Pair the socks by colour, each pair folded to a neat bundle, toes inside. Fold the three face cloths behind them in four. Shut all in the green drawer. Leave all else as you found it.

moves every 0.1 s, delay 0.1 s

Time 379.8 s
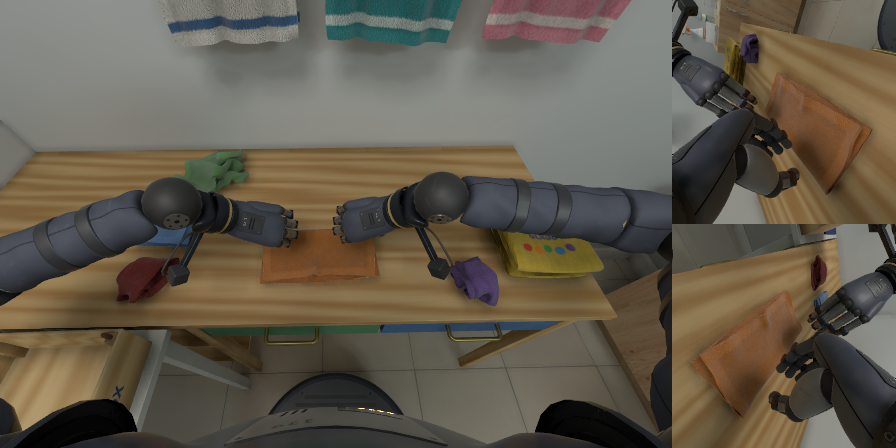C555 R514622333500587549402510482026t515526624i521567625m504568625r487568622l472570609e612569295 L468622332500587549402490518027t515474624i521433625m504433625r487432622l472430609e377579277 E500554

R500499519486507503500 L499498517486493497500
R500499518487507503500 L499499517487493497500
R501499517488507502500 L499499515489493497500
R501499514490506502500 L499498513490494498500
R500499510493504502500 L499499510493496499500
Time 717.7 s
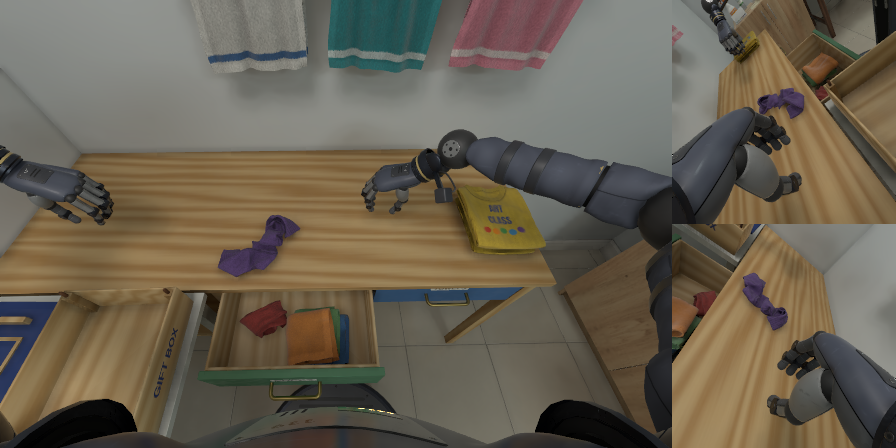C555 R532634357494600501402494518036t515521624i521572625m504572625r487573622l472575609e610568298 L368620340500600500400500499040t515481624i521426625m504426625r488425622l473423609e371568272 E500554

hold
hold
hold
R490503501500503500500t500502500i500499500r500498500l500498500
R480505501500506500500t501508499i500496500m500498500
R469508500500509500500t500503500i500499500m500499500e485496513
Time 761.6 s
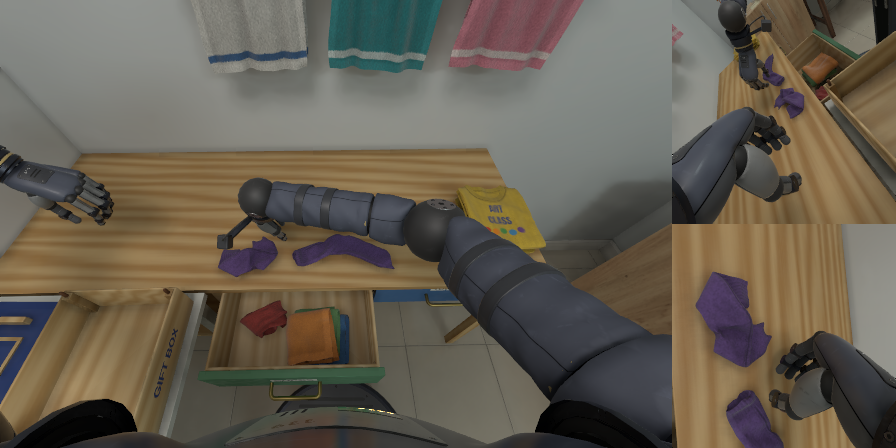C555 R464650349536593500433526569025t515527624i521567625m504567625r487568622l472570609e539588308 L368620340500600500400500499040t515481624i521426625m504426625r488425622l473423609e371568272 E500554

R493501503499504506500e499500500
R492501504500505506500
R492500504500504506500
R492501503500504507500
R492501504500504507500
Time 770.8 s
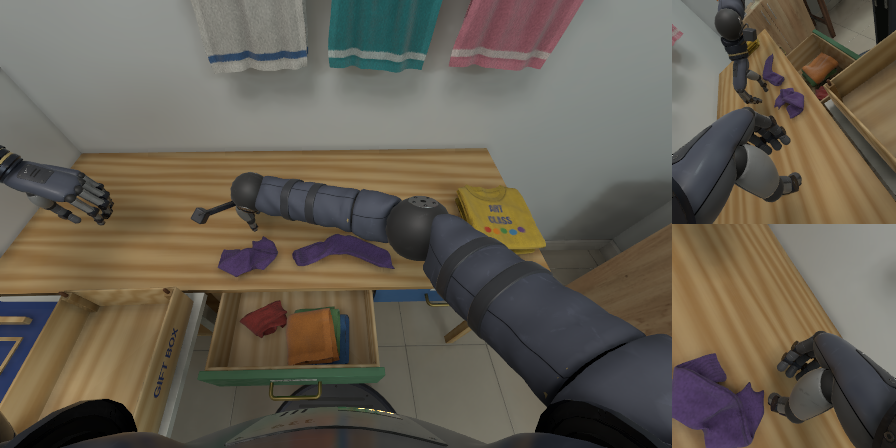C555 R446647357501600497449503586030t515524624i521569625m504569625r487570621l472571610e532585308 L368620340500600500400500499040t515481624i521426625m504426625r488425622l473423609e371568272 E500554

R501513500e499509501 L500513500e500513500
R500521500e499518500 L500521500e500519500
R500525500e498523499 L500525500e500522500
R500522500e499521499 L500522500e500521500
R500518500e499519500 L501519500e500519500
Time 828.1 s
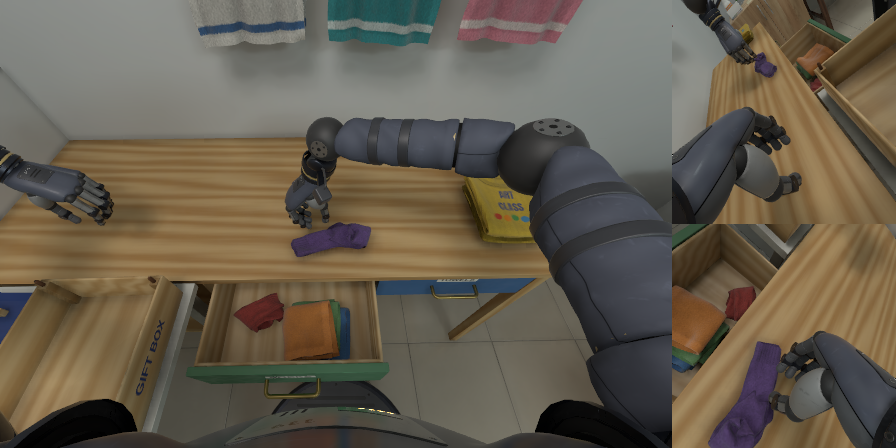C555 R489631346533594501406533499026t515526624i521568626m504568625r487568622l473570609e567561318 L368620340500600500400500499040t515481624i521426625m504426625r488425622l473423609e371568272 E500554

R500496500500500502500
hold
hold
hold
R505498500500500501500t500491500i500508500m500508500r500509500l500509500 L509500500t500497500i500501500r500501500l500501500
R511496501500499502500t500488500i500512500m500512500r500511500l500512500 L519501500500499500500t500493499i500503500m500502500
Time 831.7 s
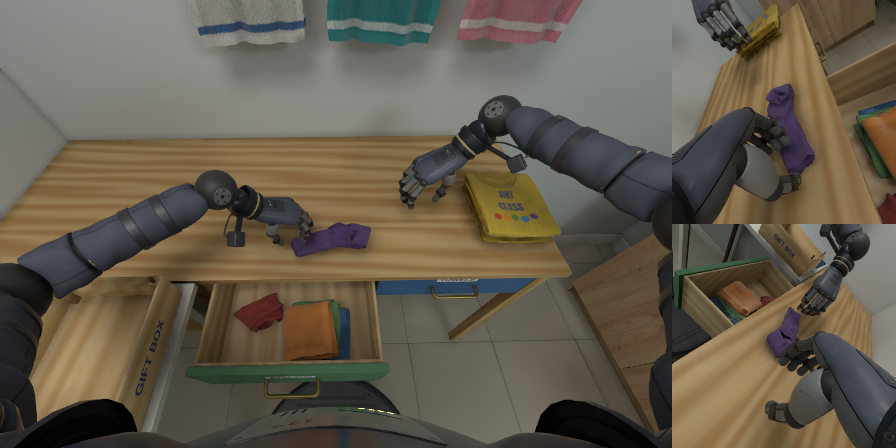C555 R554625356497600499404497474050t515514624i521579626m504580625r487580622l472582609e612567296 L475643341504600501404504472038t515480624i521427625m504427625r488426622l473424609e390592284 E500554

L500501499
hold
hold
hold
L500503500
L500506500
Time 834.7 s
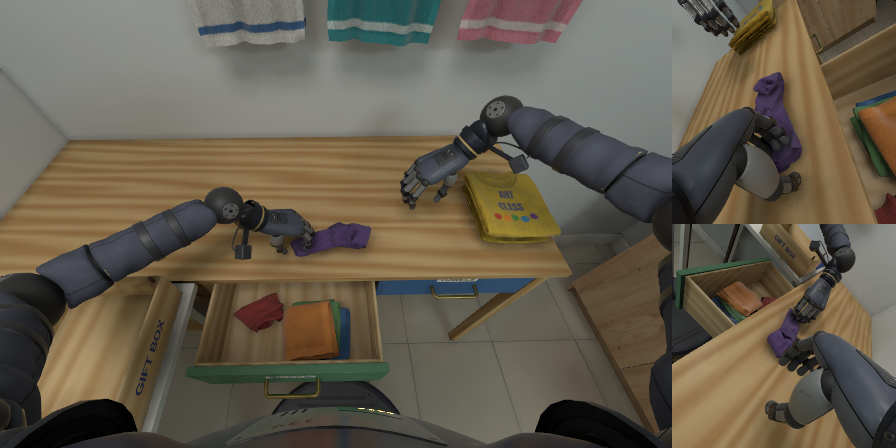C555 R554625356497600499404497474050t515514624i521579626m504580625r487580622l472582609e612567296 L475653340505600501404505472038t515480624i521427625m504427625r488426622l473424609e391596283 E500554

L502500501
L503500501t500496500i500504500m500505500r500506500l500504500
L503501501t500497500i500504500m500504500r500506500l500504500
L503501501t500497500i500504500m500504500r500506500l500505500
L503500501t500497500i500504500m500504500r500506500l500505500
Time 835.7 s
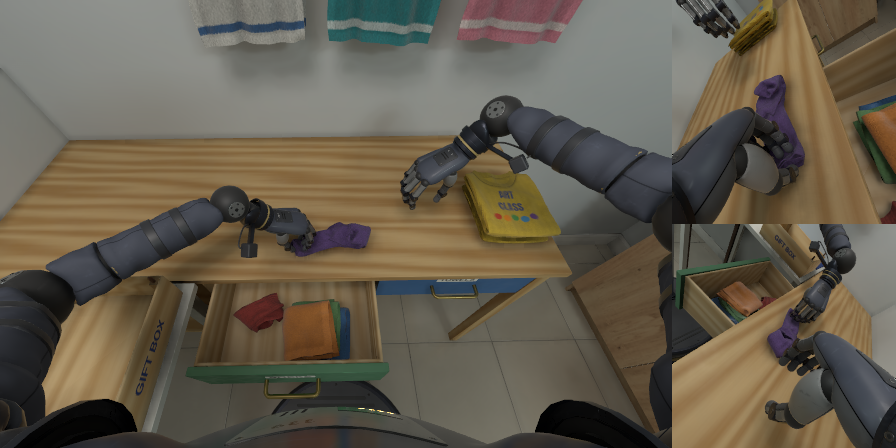C555 R554625356497600499404497474050t515514624i521579626m504580625r487580622l472582609e612567296 L478653341505600501404505472014t515469624i521441625m504441625r488445622l472440610e393596284 E500554

L503500501t500496500i500504500m500504500r500506499l500506500
L503500500t499496500i500504500m500504500r500506500l500506500
Lt499496500i500504500m500504500r500504500l500506500
L500501500t500495500i500504500m500504500l500506500
L500503500t500495500i500504500m500504501
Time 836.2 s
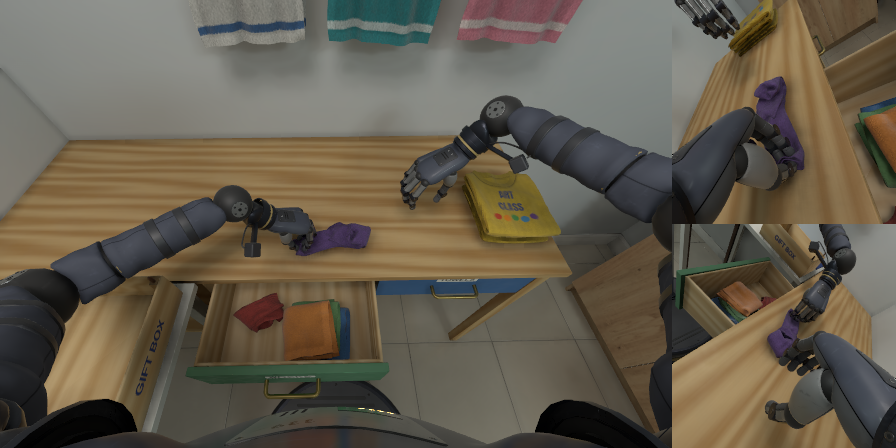C555 R554625356497600499404497474050t515514624i521579626m504580625r487580622l472582609e612567296 L479653342505600501404505472002t515464624i521447625m504447625r488453622l472449610e394597285 E500554

Lt500494500i500505500m500504501
Lt500493499i500505499m500505500
Lt500495499i500503499m500501500
Lt501483495i499508497m500504498
Lt503472489i498514494m500507496
L500499500t504465484i498518492m501509495
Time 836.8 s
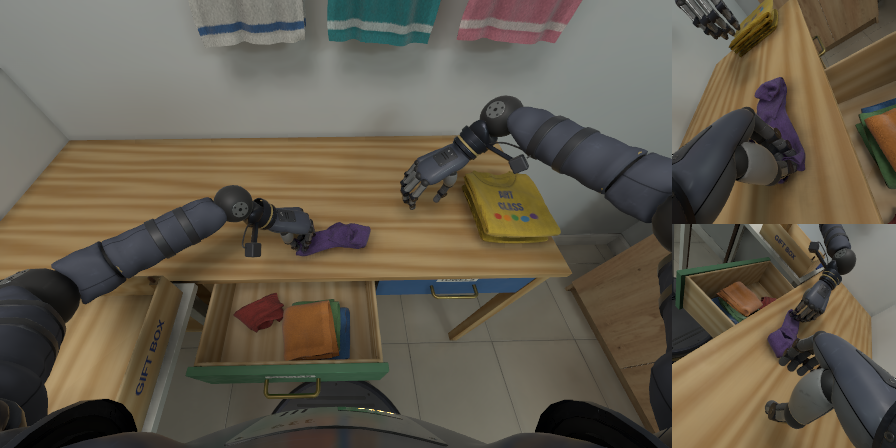C555 R554625356497600499404497474050t515514624i521579626m504580625r487580622l472582609e612567296 L480653342505600502404505472000t515463626i522448626m504450625r488453621l472451610e394597285 E500554

L500498500
L501496501499500501500
L502491501
L503488501500501502500
L503487500500501502500
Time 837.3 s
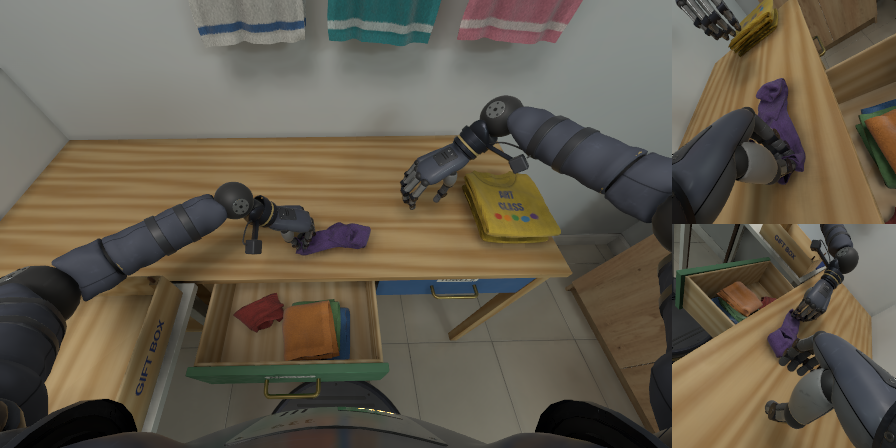C555 R554625355497600499404497474050t515514624i521579626m504580625r487580622l472582609e612567296 L480650342503600500404503472000t514462625i519448626m505450625r488453621l472451610e395595287 E500554

L504487500
L503487501499501501500
L503488501499501502500
L503488501
L503491500500501501500
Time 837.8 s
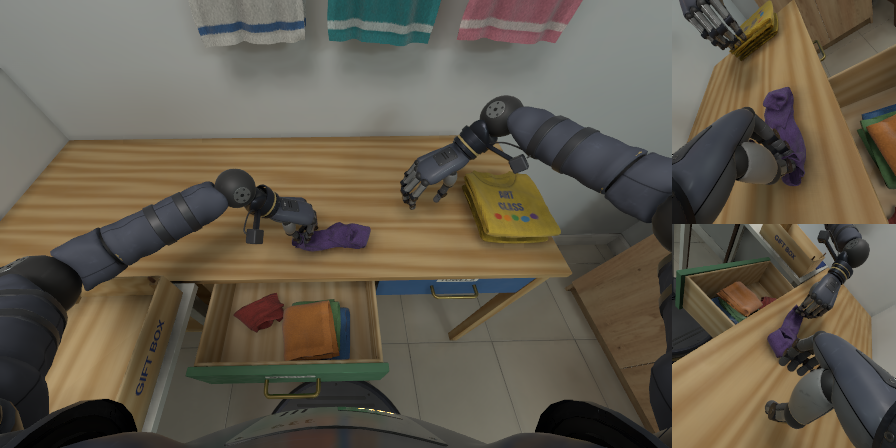C555 R554625356497600499404497474050t515514624i521579626m504580625r487580622l472582609e612567296 L482644342500600500403500474000t514462625i519448626m505450625r488453621l472451610e396593289 E500554

L502493500
L501495500
hold
hold
L500500500
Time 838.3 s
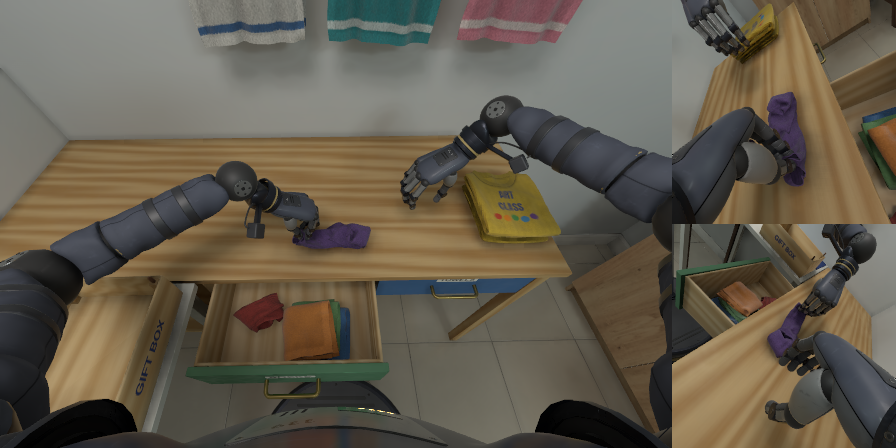C555 R554625356497600499404497474050t515514624i521579626m504580625r487580622l472582609e612567296 L482641342500600500403500475000t514462625i519448626m505450625r488453621l472451610e396592290 E500554

hold
hold
hold
hold
hold
hold
hold
hold
hold
hold
hold
hold
L500500500
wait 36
R502499500 L503498500500500501500
R503499500 L506495501499501502500
R505499501 L509492502499501504500
R506499501 L511491502499501504500
R506498500 L512490502499501504500
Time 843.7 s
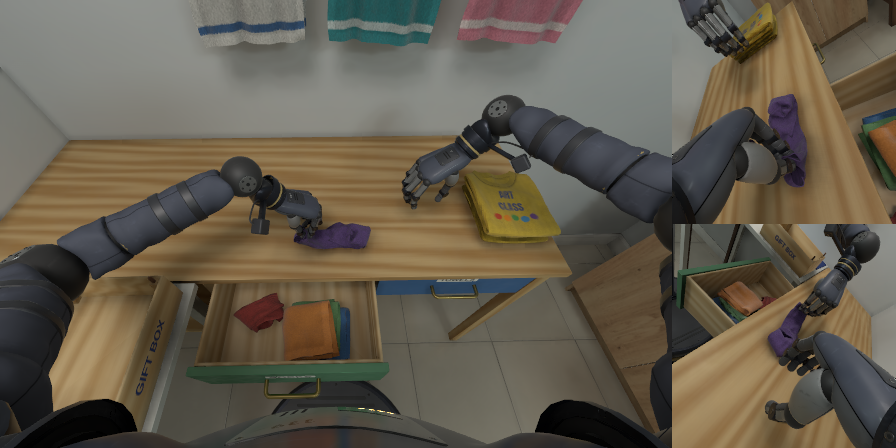C555 R556625356497600499404497474050t515514624i521579626m504580625r487580622l472582609e612567296 L485639343496600499403496476000t514462625i519447626m505450625r488453621l472451610e400591294 E500554

R506498500500500501500 L512491502499501505500
R506497500 L513492502499501505500
R507498500 L514493503499501505500
R507498501 L514494503499501505500
R507499501 L514495502499501505500
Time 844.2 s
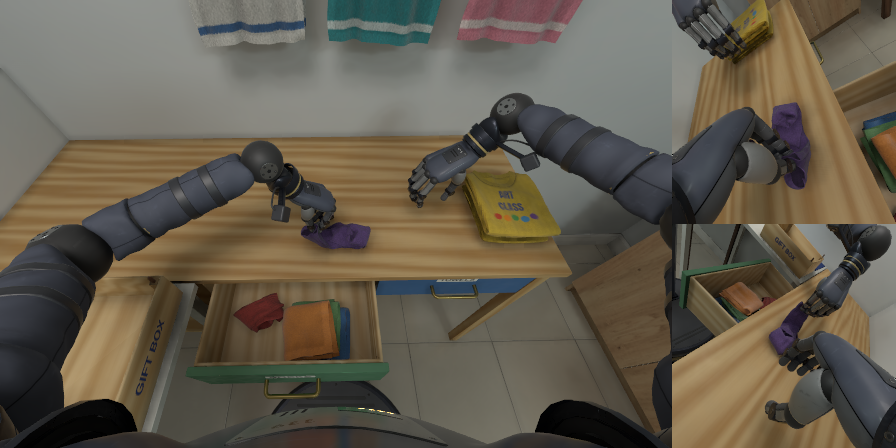C555 R559624356496600499404496474050t515514624i521579626m504580625r487580622l472582609e613566295 L492634344487599497403487478000t514462625i519447626m505450625r488453621l472451610e408589301 E500554

R506498501499500500500 L513497502499500505500
R506498500 L513497503499500505500
R506498500 L513498502499501505500
R507498500500500501500 L514498502499501505500
R506498501 L513499502499500505500
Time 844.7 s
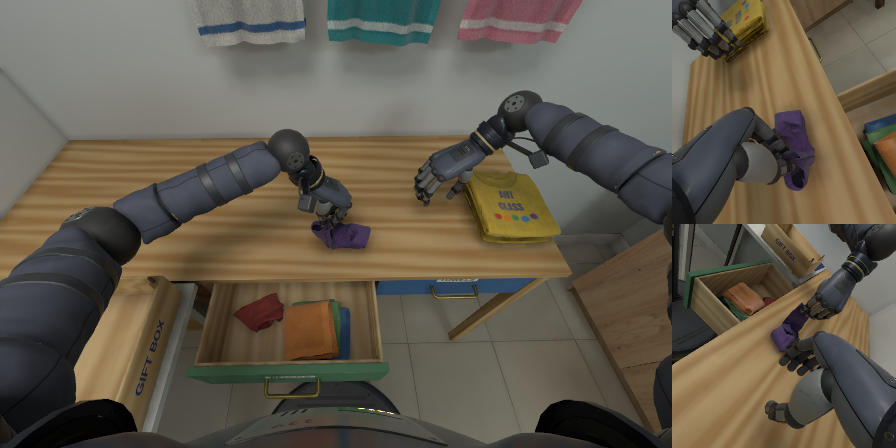C555 R562623356496600499404495474050t515514624i521579626m504580625r487580622l472582609e614566294 L498633345478597495405477479000t514462625i519447626m505450625r488453621l472451610e418587307 E500554

R506498501 L512501502499500505500
R506498501 L512502502499500505500
R506498500 L511503502499500505500
R506498500 L511503502499500505500
R506498500 L511503502499500505500
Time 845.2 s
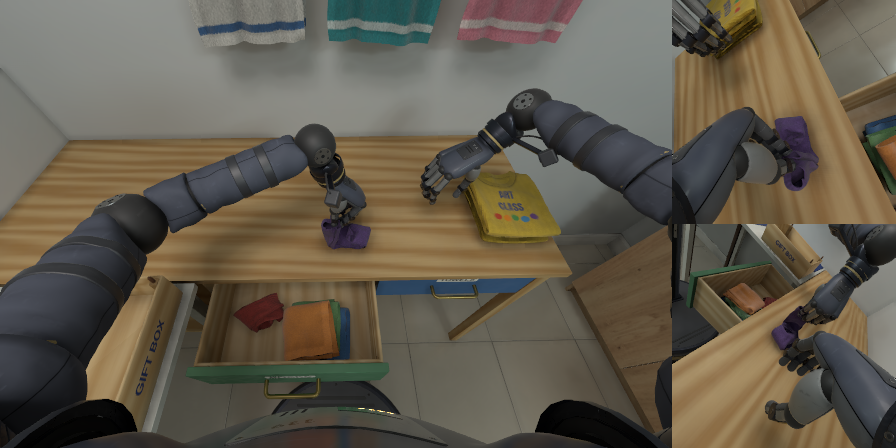C555 R566622356495600499404495474050t515514624i521579626m504580625r487580622l472582609e615566294 L504634346469595493407468480000t514462625i519447626m505450625r488453621l472451610e428585311 E500554

R506498501500500501500 L511503502499500505500
R507498501 L511503502499500505500
R507499500 L511504502499500505500
R506498500 L511506502499500505500
R506498500 L511508502499500505500
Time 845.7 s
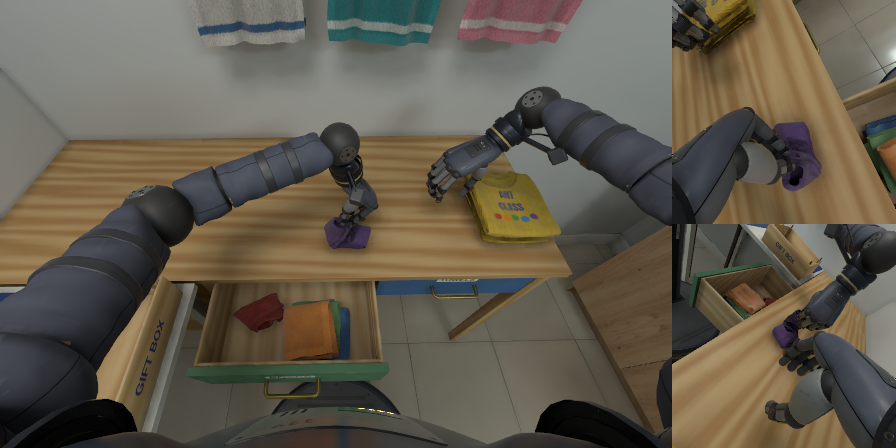C555 R569621357494600499404494474050t515514624i521579626m504580625r487580622l472582609e615566293 L510636347460591491411459480000t514462625i519447626m505450625r488453621l472451610e438583313 E500554

R506498501 L510509501499499505500
R506498501 L509509501500499505500
R505498500 L508508501500500504500
R504499500 L507506501500500503500
R503499500 L505504500500499502500
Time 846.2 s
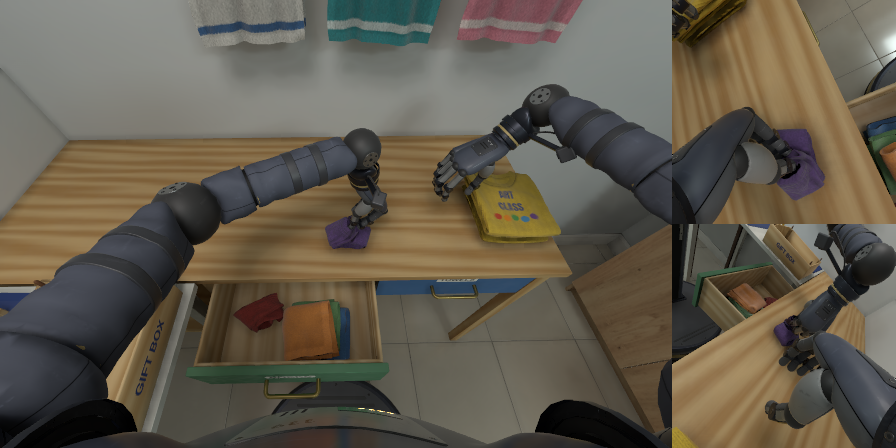C555 R572620357494600499404494474050t515514624i521579626m504580625r487580622l472582609e616565293 L515640348453587489415451480000t514462625i519447626m505450625r488453621l472451610e448583314 E500554

L502502500
L500501500
hold
hold
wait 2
L500500500499500500500
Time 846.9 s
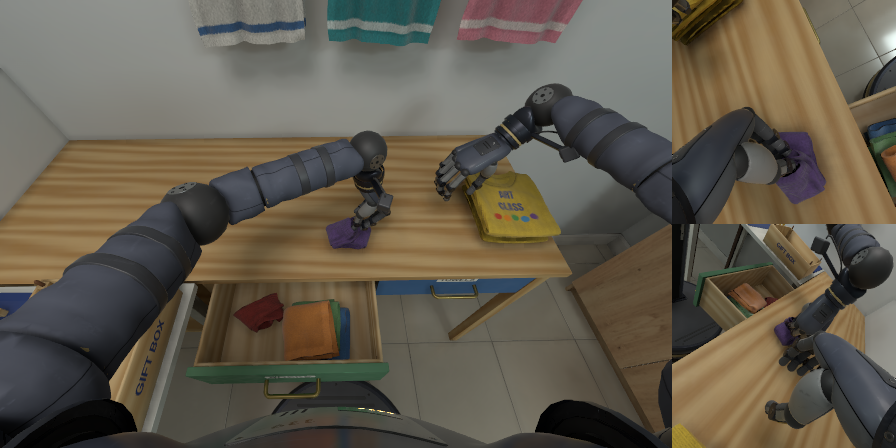C555 R573620357494600499404494474050t515514624i521579626m504580625r487580622l472582609e616565293 L516641348452587489416450480000t514462625i519447626m505450625r488453621l472451610e449583313 E500554

hold
hold
R500500500499500501500
hold
R500500500500500500500
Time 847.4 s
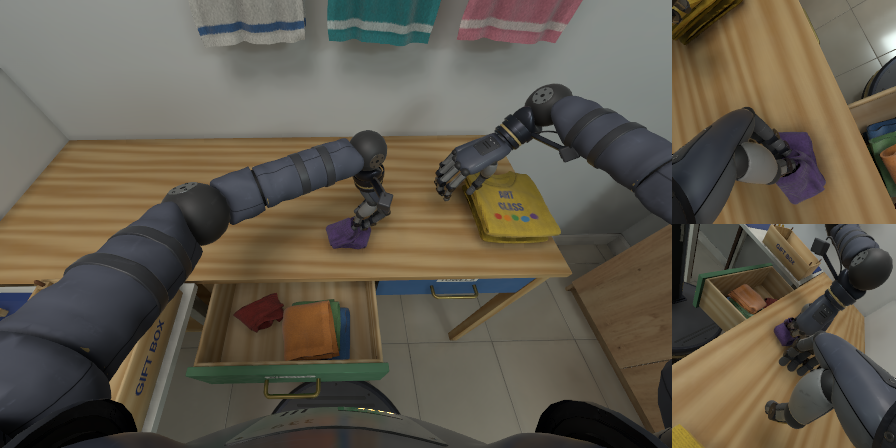C555 R573620357493600498404493474050t515514624i521579626m504580625r487580622l472582609e615566293 L516641348452587488416450480000t514462625i519447626m505450625r488453621l472451610e449583313 E500554

hold
hold
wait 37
L501500500500500501500
L503501499500500502500
L505501498499501503500e510493502
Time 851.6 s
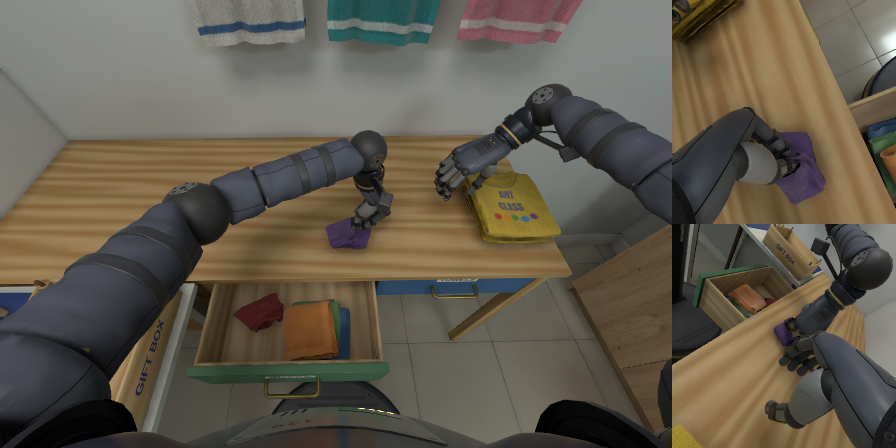C555 R573620357493600498404493474050t515514624i521579626m504580625r487580622l472582609e616565293 L516641348451586488416449480000t514461625i519447626m505450625r488453621l472451610e450583313 E500554

L506501498499501504500e512490503
Re500497500 L506502499499500504500e513491502
L506503499499500503500e513493501
L505503499500500503500
L505504499500500503500
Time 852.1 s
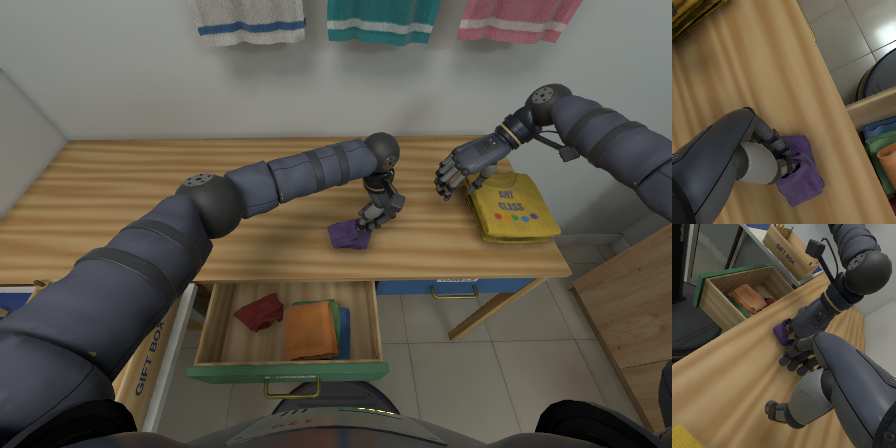C555 R573620357493600498404493474050t515514624i521579626m504580625r487580622l472582609e616565293 L519642347445583487419444482000t514461625i519447626m505450625r488453621l472451610e457579314 E500554

L503504500
L503502500499500501500
L501501500
L500500499500500501500
hold
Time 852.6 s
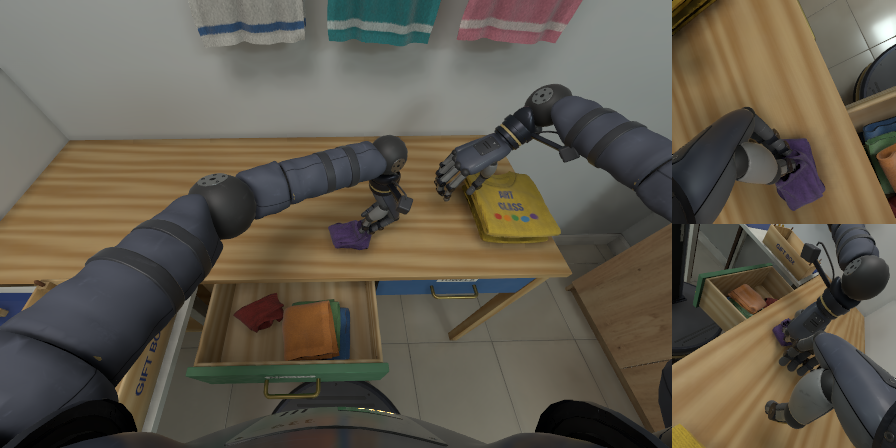C555 R573620357493600498404493474050t515514624i521579626m504580625r487580622l472582609e616565293 L520644347443581486421441482000t514461625i519447626m505450625r488453621l472451610e460579314 E500554

hold
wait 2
L501500500
Lt504475489i501514494m499504497r500497500l500497500
L501500501t502492495i502501498m499495499r500493500l499491500
L501500501t501505499i502491500m500490500r500489500l500486500
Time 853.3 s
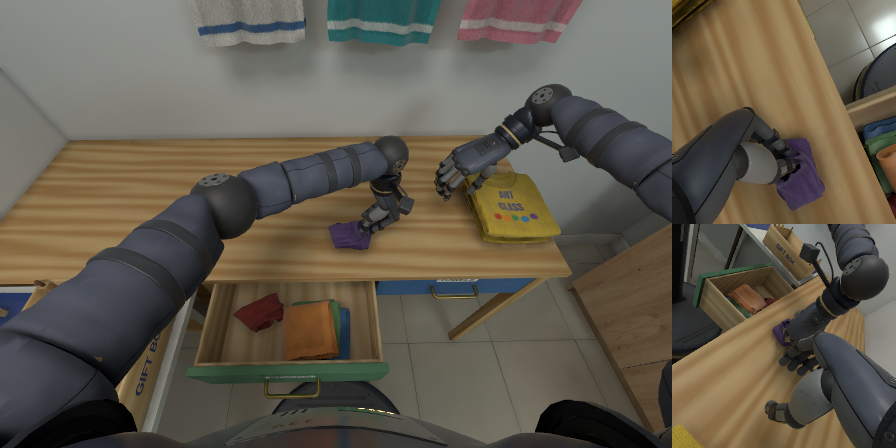C555 R573620357493600498404493474050t515514624i521579626m504580625r487580622l472582609e616565293 L520644347442581486422441482000t515461625i520447626m504449625r488452621l472450610e461579313 E500554

L502499500t500509500i501491500m500489501r500486501l500487500
L502499500500500501500t500510501i500491499m500492501r500492500l501494500
Lt500505500i500497499r500495500l501497500
L501500500t500501500m500499500
L501500500r500499500
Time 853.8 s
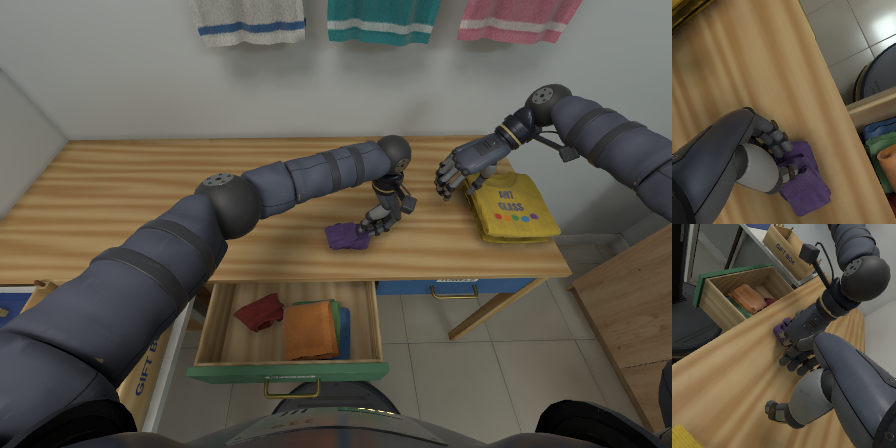C555 R573620357493600498404493474050t515514624i521579626m504580625r487580622l472582609e616565293 L521643347442580486422440482018t515469624i521437625m504437625r488438622l473436610e462579313 E500554

L501500500
hold
hold
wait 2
L502499500
L505498501
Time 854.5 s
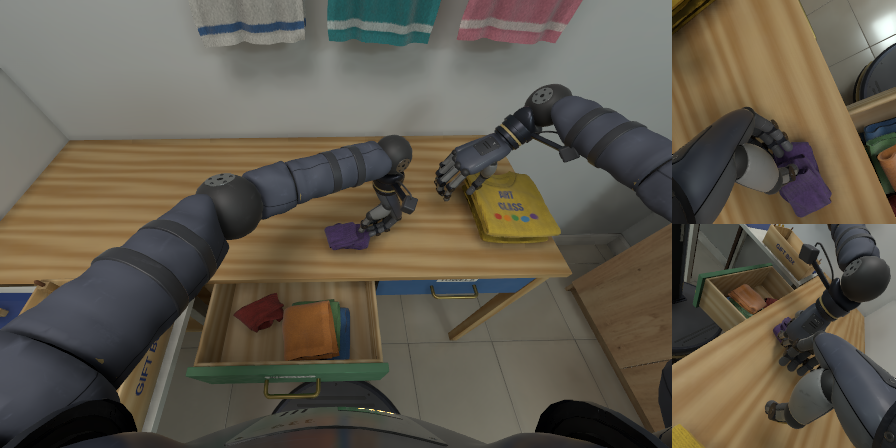C555 R573620357493600498404493474050t515514624i521579626m504580625r487580622l472582609e616565293 L522643347442580486422440482017t515469624i521437625m504437625r488437622l473435610e463579313 E500554

L507497502
L508497502
L509496502
L509496502
L508494502501500499500
